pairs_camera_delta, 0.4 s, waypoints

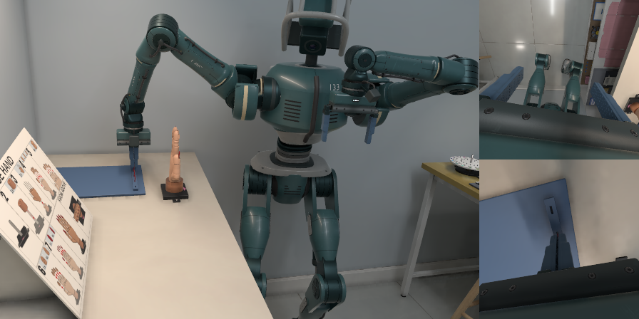R -371 13 1452, -7 94 34, 96 -3 29, 1. L 286 -59 1109, -7 94 34, -100 -5 -8, 110. Base. Camera 586, 7 -94 -34

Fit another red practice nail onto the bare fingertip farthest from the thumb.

R: position x=+76 y=-108 z=-89 rotation rx=+0.8 ry=+1.5 rz=-2.6 grip=-1 | L: position x=+1 y=+0 z=+0 | base forward=+0 left=+0 turn_left=+0.0
